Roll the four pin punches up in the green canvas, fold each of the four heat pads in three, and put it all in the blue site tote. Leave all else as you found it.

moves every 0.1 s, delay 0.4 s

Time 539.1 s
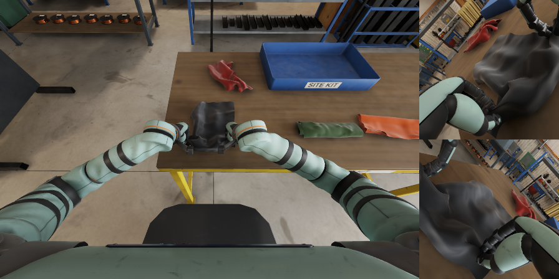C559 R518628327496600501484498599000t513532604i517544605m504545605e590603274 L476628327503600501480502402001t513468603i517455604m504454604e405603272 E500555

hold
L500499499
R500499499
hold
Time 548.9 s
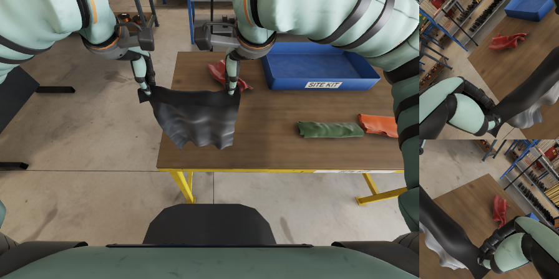C559 R511561320496598479498521598000t513532604i517544605m504545605e585535307 L465561320503598479497479402001t513468603i517455604m504454605e394541297 E500555

hold
hold
hold
hold
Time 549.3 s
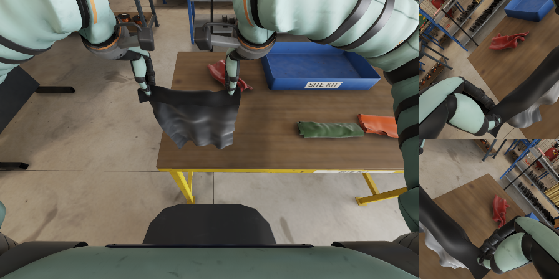C559 R511561320496598479498521598000t513532604i517544605m504545605e585535307 L465561320503598479497479402001t513468603i517455604m504454605e394541297 E500555

R501502502 L501502502
R502505505499500499500 L501505506499500500500
R502508509498500499500 L501508510
R501511512498500500500 L501511513499500501500
R501512512 L501512513498500501500
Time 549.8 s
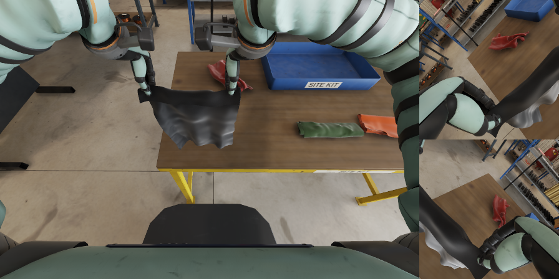C559 R511562321496598479498521598000t513532604i517544605m504545605e585535307 L465562321503598479497479402001t513468603i517455604m504454605e394541297 E500555

R501512512499500500500 L501512512e507521503
R501512512e496522501 L501512512
R501512512500500500500 L501512513499500500500
R501512513499500500500 L501512513
